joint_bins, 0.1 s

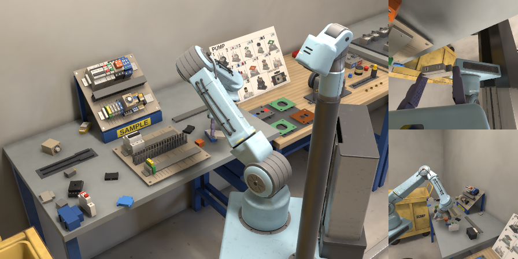R joints 32 49 -55 111 10 96 107, 223 -344 91, 0 54 -84, -92 -34 -21, 50. Torso joints 529. Base. Camera 62 1122 1089, 16 -82 -55, -98 -17 -3

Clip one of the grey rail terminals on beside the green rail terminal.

129 124 134 129 130 127 118 146 128 128 128 128
